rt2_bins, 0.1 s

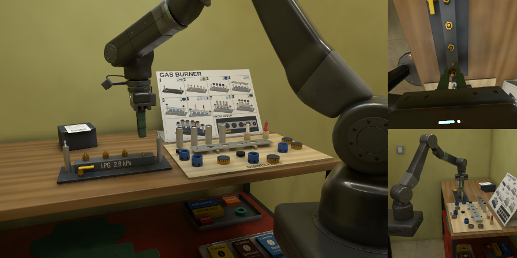R 437 441 110, 0 -1 -100, 97 25 -1, 15. Base. Camera -409 337 325, 97 -6 -24, -6 -100 -1

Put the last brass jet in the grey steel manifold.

0 128 128 125 129 128 128 233 128 128 128
